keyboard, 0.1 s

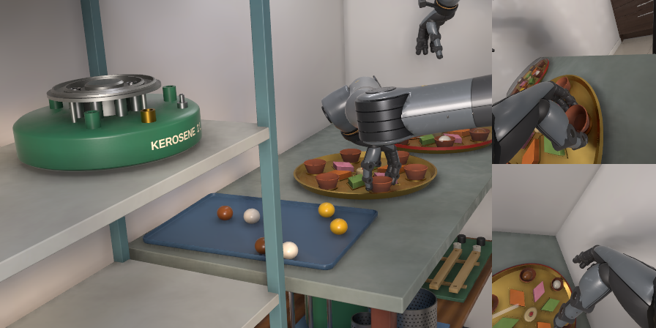R 518 320 2094, 0 100 -2, -19 2 98, 96, tips 17 -13 122, 29 106 123, 6 107 125, -18 107 121. L 280 538 1600, 0 100 0, -82 0 -58, 49, tips 17 -11 123, 26 -78 125, 6 -76 125, -13 -41 60. Base. Camera 568, -2 29 96, 100 7 0

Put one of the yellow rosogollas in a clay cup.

L> z19 thumb 0 2 0 index 1 -3 0 middle 0 -4 0 ring 0 1 2
